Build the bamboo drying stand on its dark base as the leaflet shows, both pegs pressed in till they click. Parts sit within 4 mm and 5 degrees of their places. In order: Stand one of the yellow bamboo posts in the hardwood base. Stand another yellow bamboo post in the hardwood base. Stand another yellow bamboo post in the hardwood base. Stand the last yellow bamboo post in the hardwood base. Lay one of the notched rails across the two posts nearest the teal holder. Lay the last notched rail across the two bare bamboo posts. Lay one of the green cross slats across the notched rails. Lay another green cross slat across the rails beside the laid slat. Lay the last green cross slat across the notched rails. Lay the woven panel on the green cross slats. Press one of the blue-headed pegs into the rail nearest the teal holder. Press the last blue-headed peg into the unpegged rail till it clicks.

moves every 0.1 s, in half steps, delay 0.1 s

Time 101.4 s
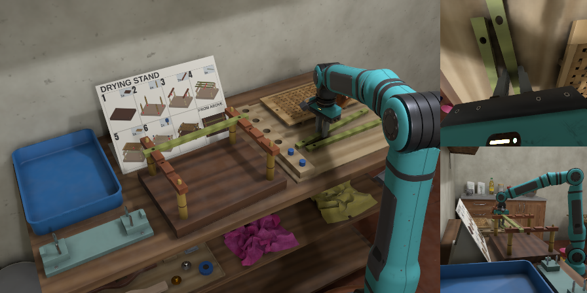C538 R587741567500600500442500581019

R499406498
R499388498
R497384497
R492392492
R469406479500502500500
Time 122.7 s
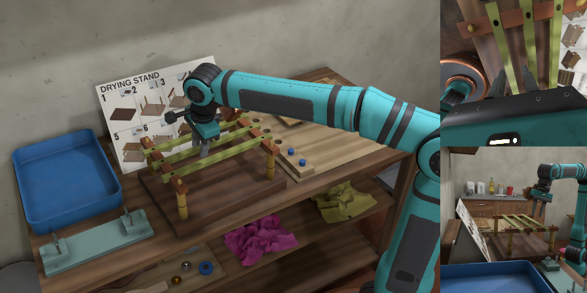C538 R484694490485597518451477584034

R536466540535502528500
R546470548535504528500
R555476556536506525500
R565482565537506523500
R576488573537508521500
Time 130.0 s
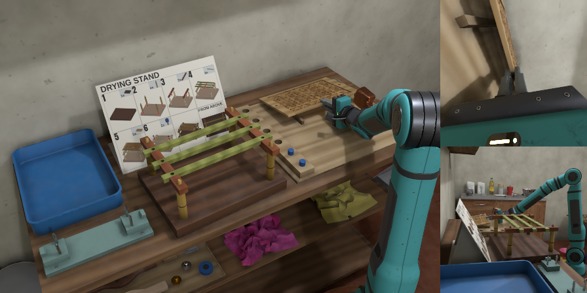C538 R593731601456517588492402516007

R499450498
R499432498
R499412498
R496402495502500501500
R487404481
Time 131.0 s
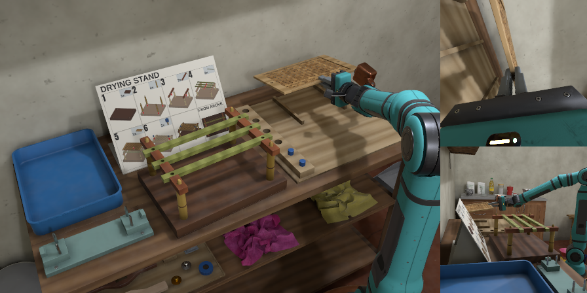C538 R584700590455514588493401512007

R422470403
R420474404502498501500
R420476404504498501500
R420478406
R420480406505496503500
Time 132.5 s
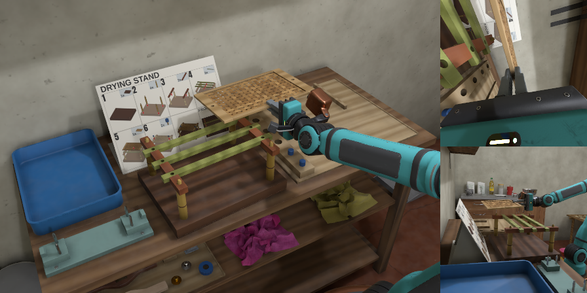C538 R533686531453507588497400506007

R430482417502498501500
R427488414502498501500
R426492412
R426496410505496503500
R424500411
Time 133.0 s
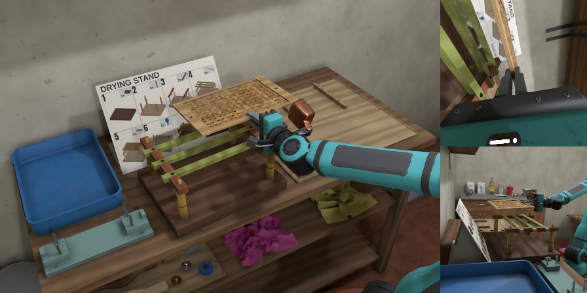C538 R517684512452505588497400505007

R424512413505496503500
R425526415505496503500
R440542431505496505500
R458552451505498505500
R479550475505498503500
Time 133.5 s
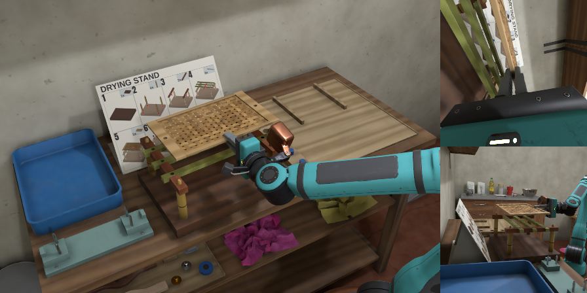C538 R501690493451501587499400501007

R491536490
R499520498
R502508499
hold
hold
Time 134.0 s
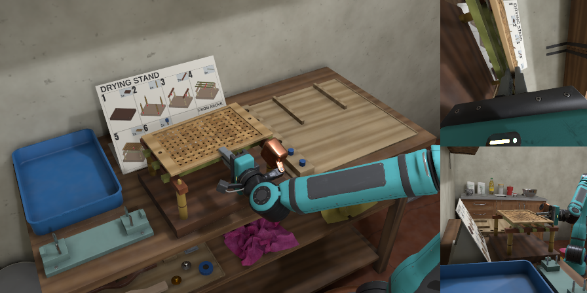C538 R499697491450500587500400500007

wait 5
R501498498
R501502498
R501506498
R501508498
R501508498
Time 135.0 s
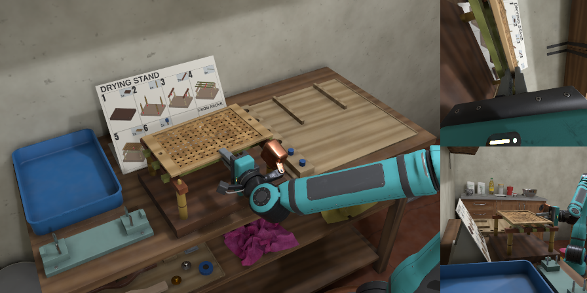C538 R499699491450500587500400500007

R501508498
R501510498
R501510498
R501510498
R501508498
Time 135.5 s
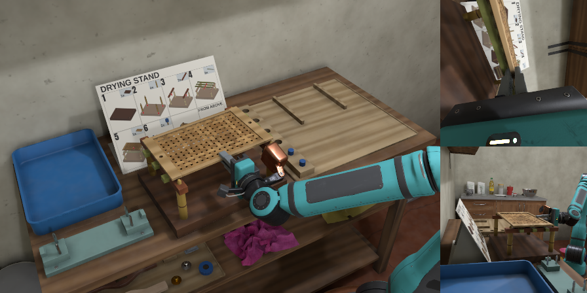C538 R499701491450500587500400500007

R501506498
R501504498
R501502498
hold
R502500499500502500500
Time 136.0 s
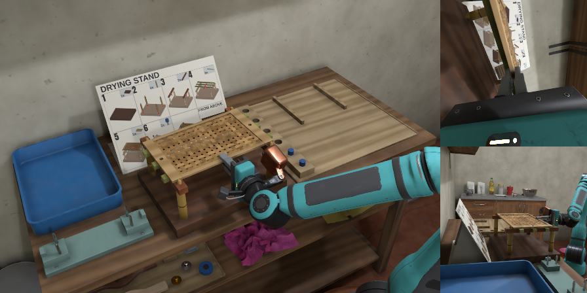C538 R499703491450500587500400500007

hold
hold
R501498498500500500523
hold
hold
hold
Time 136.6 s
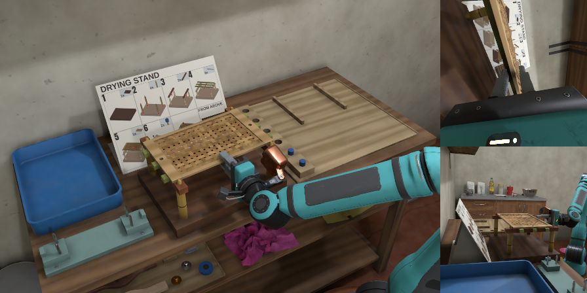C538 R499703491450500587500400500030

hold
R504498493
R510498485
R517498471
R524498458
R524490458500494500500
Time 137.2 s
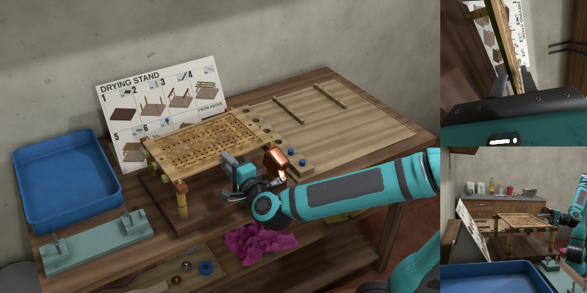C538 R501703488450500587500400500030

R522478467502486499500
R535466482503478497500
R554458494506474492500
R576462506508478490500
R584472519509486487500
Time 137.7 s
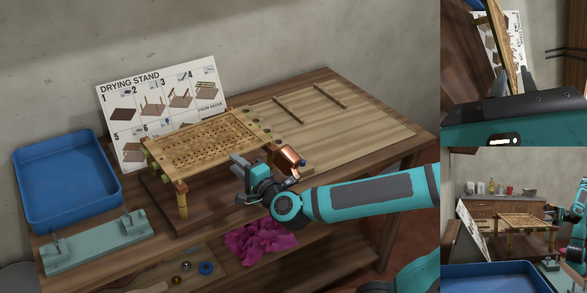C538 R508698483441499581498400498030

R585482529508494485500
R582486534507498481500
R578488537505502480500
R575490540504504478500
R570490545501506475500
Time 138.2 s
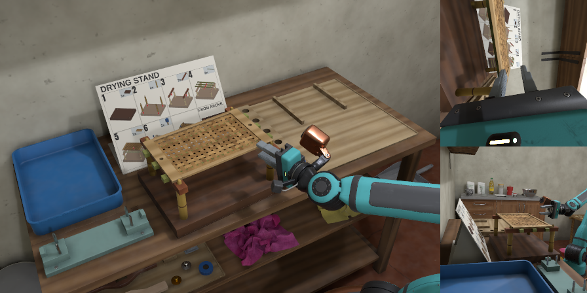C538 R529693490436503576484402491030

R567492550500506469500
R553492544499504473500
R534494532499502482500
R519498524499500488500
R516502521497502488500
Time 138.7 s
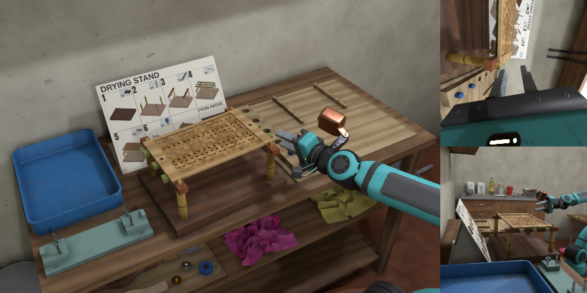C538 R541691498439515578466406491030

R515504519497502490500
R512502515497502490500
R510500514497502490500
R510498514497502490500
R510498514497502490500
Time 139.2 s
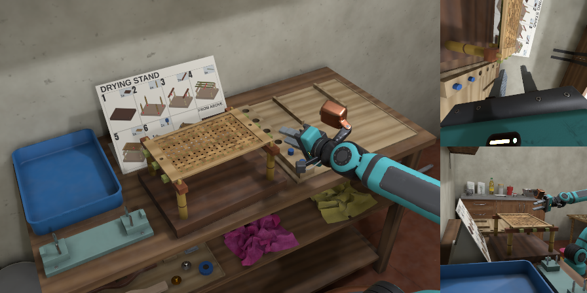C538 R544692502441521578459409493030

R512498515497502490500
R520502528493500481500
R529504544488498470500
R534508555482498463500
R533514553479496462500
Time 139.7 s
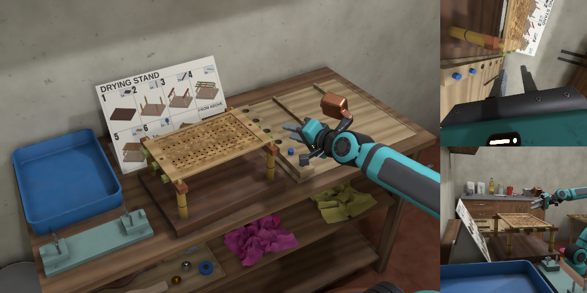C538 R548692508445535576445416498030

R531520545477494463500
R529526540476492465500
R525532532474492466500
R522534527474492466500
R520536521473490468500
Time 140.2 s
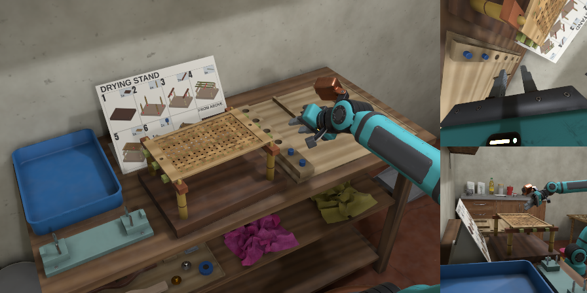C538 R555698518455563563423436508030

R519540518471490469500
R516542514471490471500
R516542512471488471510
R515544508469488471500
R514546505469488471500
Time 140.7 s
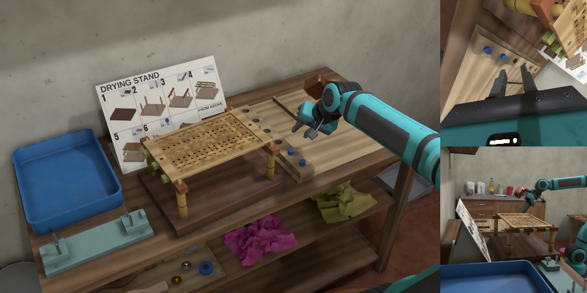C538 R559708521468585543409460513040

R511548501469488471500
R512548499469488471500
R512550497467488472500
R511550495467488472500
R509548494470488473500
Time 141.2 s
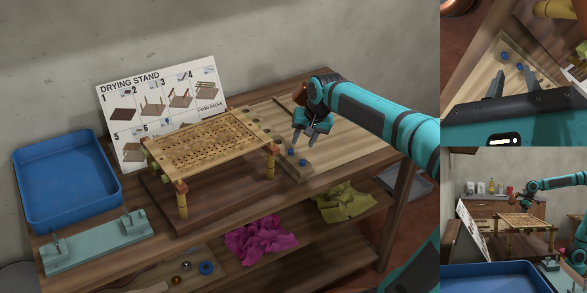C538 R562720522486598517402485511040

R506544492473488476500
R505536495481492484500
R503528497490496492500
R501516498
R501508498
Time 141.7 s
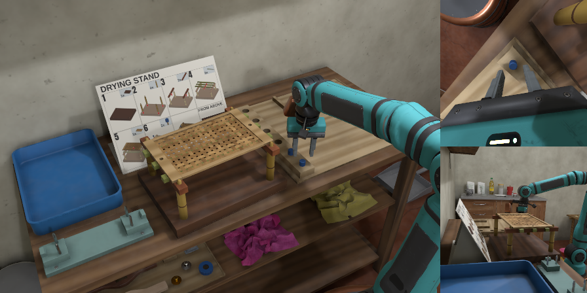C538 R563729521500600500400500505040

hold
hold
R499498498
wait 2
R501504498
R501512498
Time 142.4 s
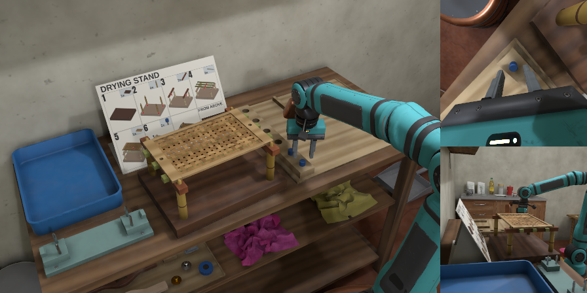C538 R563730521500600500400500505040

R501524498
R499530498
R500528500
R501520498
R501510498
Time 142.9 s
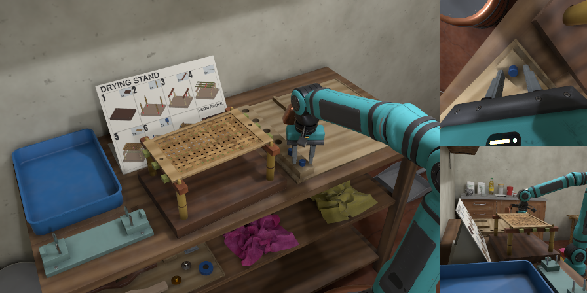C538 R563736521500600500400500505040

hold
hold
R500498500500500500460
hold
hold
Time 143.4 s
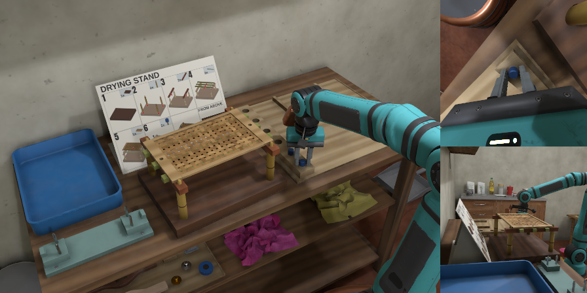C538 R563737521500600500400500505019

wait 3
R501486498
R501472498
R501448498
R499428498
R497402497
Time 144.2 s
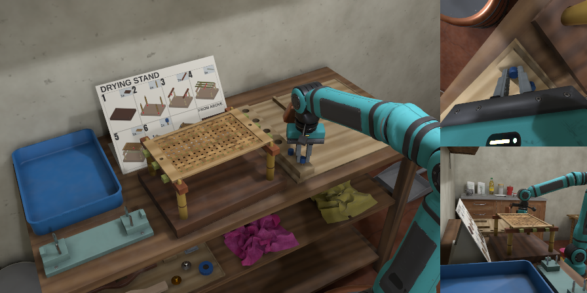C538 R563731521500600500400500505019

R492384492
R480376487
R468376482
R453386471
R438396463
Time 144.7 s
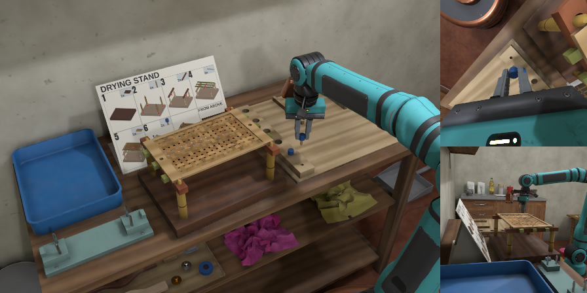C538 R559704519500600500400500505019

R421414453
R407430449
R397454441
R390470439
R386486440
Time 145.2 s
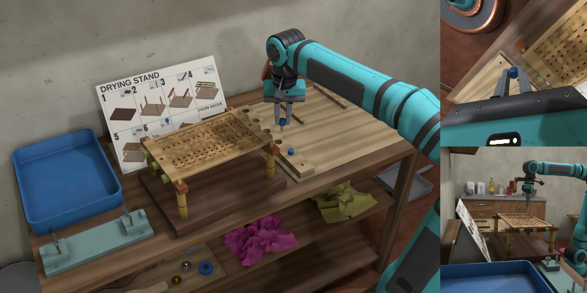C538 R538687507500600501400500505019

R383494445
R379502452
R375504459
R373502468
R372502473
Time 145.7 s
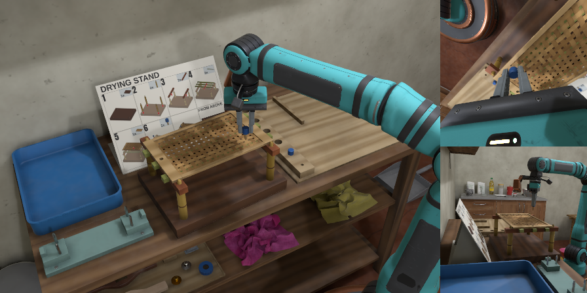C538 R511686496500600500400500505019

R371502477
R371502481
R371502483
R372502485
R377502488
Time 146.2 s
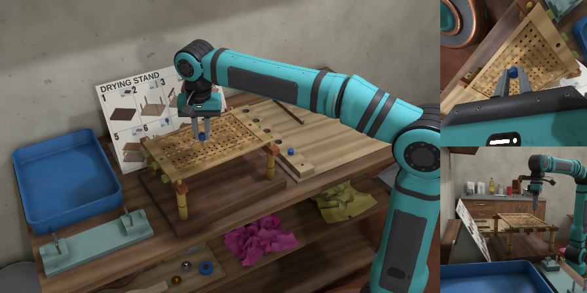C538 R480686492500600500400500505019

R384504492
R405510495
R430516494
R464520495
R487520497
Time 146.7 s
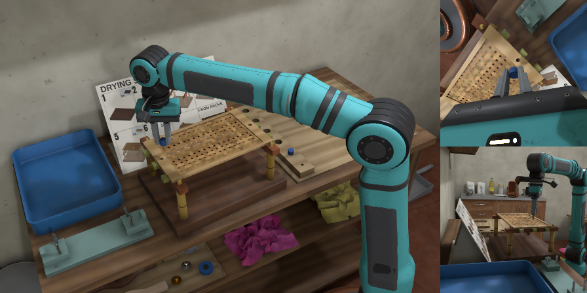C538 R458689491500600500400500505019

R499514498
R502506499
hold
hold
hold
hold
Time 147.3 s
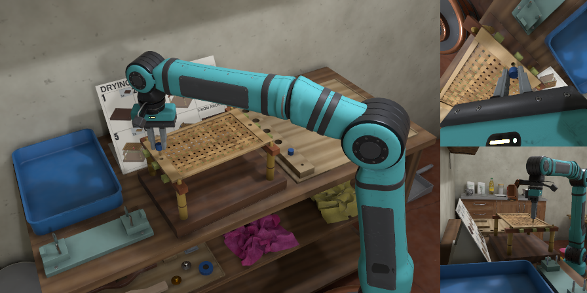C538 R456692491500600500400500505019

R504498499
R504498501
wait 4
R504502499
R504506499
R502508499
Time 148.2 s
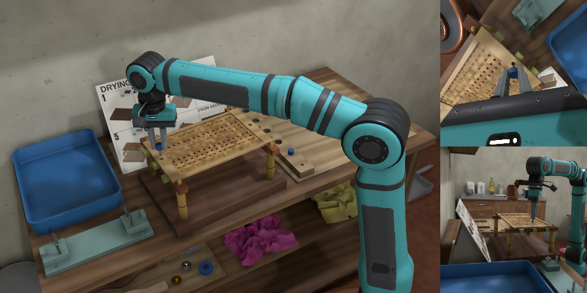C538 R457692491500600500400500505019

R502508499
R502510499
R504510499
R504510499
R504510499
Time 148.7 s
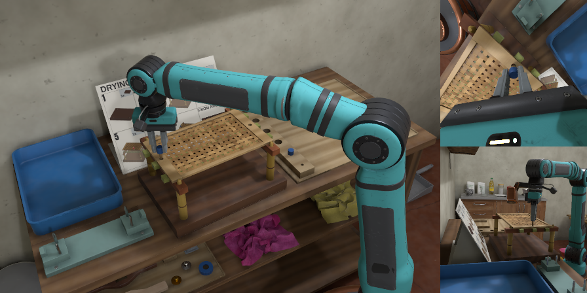C538 R457695491500600500400500505019

R504510499
R504510501
R502512501
R502514499
R502514499
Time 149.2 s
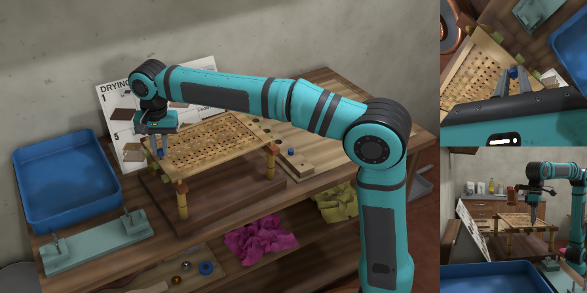C538 R457698491500600500400500505019

R504512499
R502516499
R502518499
R502522499
R502518499
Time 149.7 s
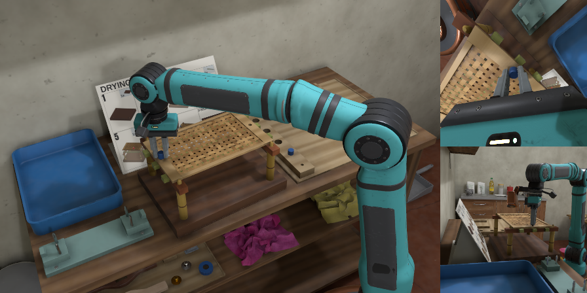C538 R457700491500600500400500505019

R502514499
R502516501
hold
hold
R502514499
hold
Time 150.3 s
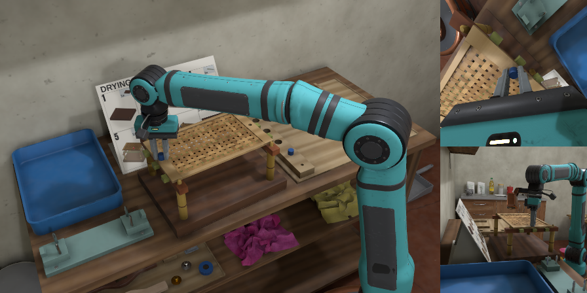C538 R457701491499600500400499505019

hold
R502506499
R502500499
R504496499
R504494499
R504492499
hold
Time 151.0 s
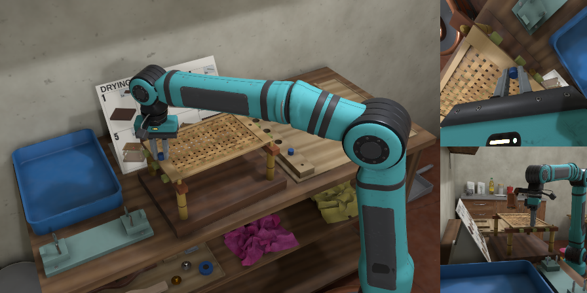C538 R457701491500600500400500505019

hold
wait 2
R502500499
R502502499499500498522
R502502499
R504500499500500500500
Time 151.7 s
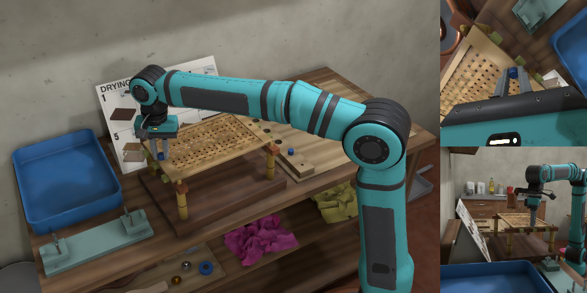C538 R457701491500600500400500505039

hold
R504496499
R502486499
R502476499
R506462500
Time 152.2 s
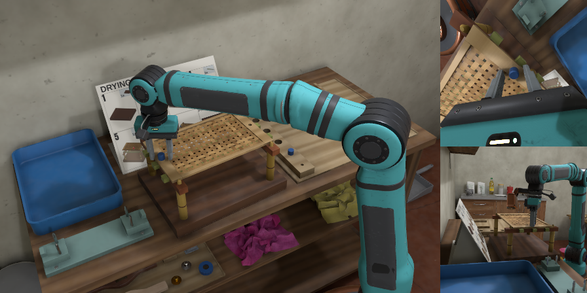C538 R457700491500600500400500505041

R514458505
R535462515
R561474527
R589486538
R608492545
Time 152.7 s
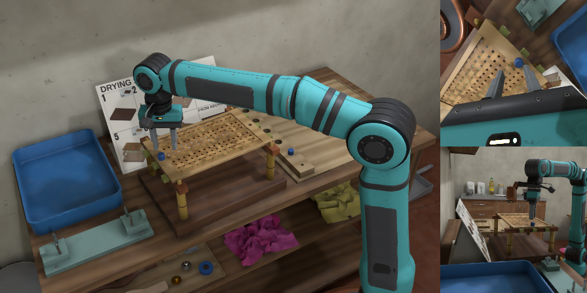C538 R464693494500600500400500505041

R617498551
R620498552
R620498552
R620498552
R620498554
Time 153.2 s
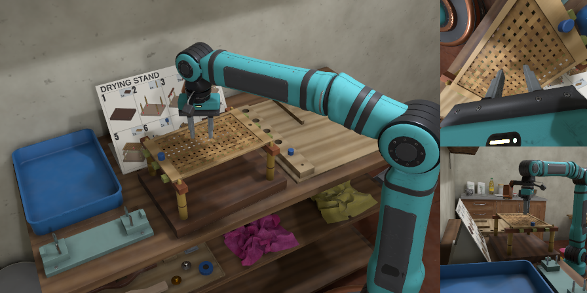C538 R491693506500600499400500505041

R620498554
R619500555
R620500552
R620502552
R620504552
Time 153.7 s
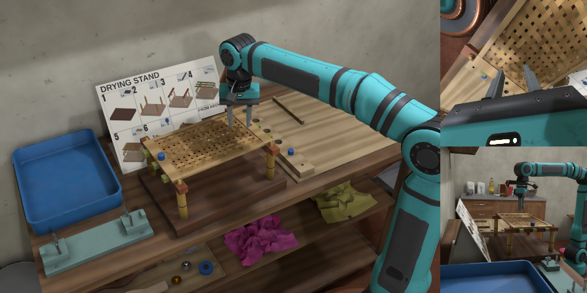C538 R516694517499600499400499505041

R618510553
R618516553
R615528550
R606542548
R585560539
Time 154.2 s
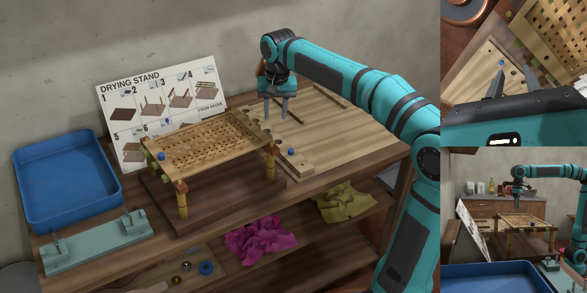C538 R546698531499600499400499505041

R559576527
R533594514
R512606505
R502600499
R499582498
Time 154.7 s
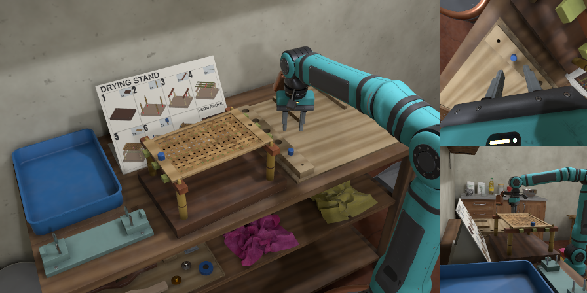C538 R556719536500600499400500505041

R501556498
R501534498
R499516498
R499506498
hold
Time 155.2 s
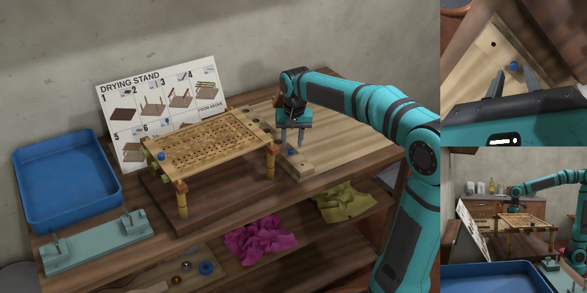C538 R556729535500600500400500505041

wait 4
R499498498
hold
hold
hold
R499504498
R499512498
R501524498
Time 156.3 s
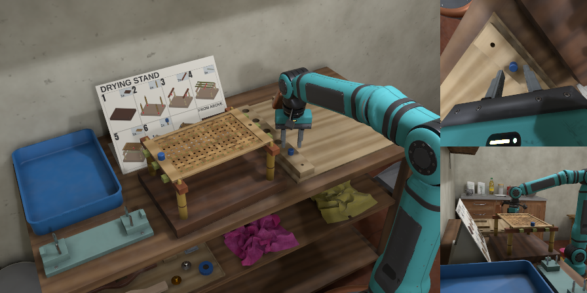C538 R555731535500600500400500505041

R501532498
R501528498
R499520498
hold
hold
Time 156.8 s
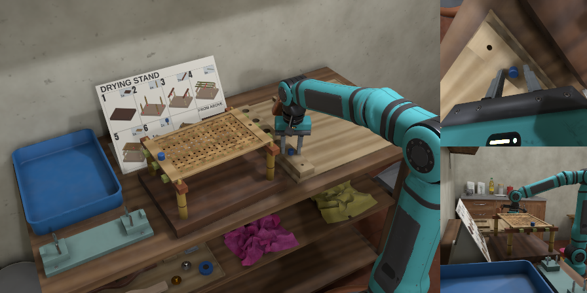C538 R555737535500600500400500505041

hold
R501498498502500499460
hold
hold
hold
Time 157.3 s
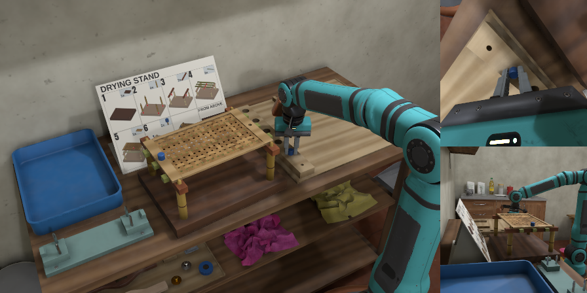C538 R556737535500600500400500505019

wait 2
R500488500
R500476500
R501454498
R499434498
R495408497
R486392495
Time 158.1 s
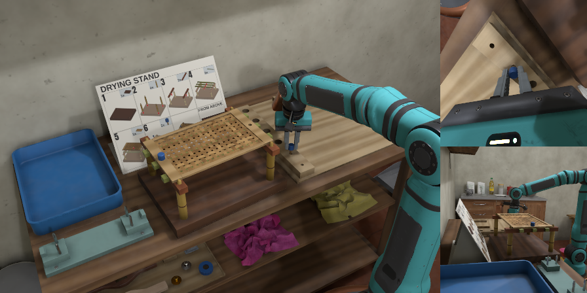C538 R556730535500600501400500505019

R473384493
R458386489
R441394487
R429402484
R416414481
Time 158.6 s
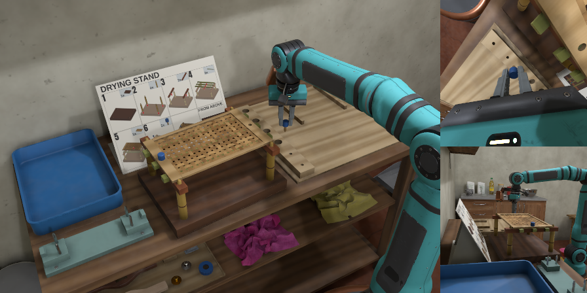C538 R546702533500600501400500505019

R409424477
R407440478
R414458480
R432486485
R453506488
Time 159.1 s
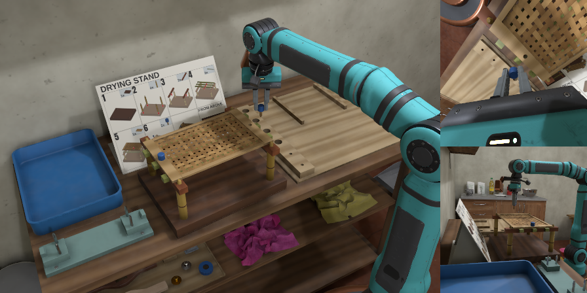C538 R526688529501600501400501505019

R475520492
R491522496
R499516498
hold
hold
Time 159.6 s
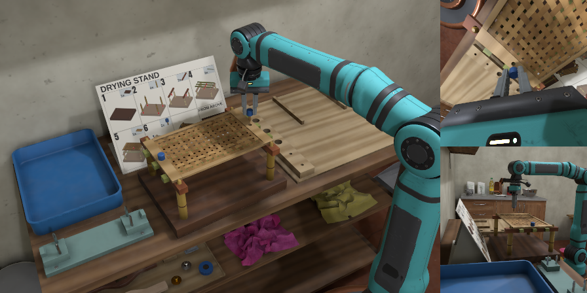C538 R521692528500600500400500505019

hold
R502500499
R502504499
R502506499
R501508498
R501510498
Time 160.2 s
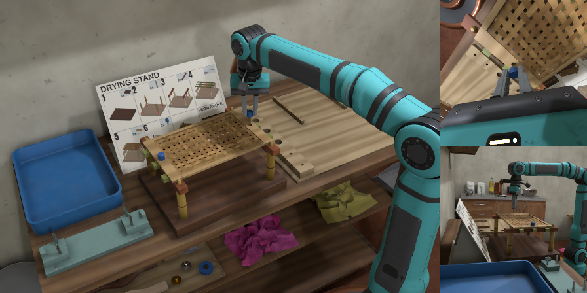C538 R521693528500600500400500505019

R501510498
R502510499
R502510499
R501510498
R503510497501500502500
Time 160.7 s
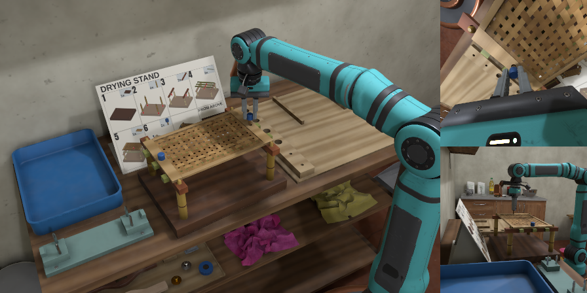C538 R521696528500600500400500505019

R503510497
R503510497
R501512498
R499514498
R500512500
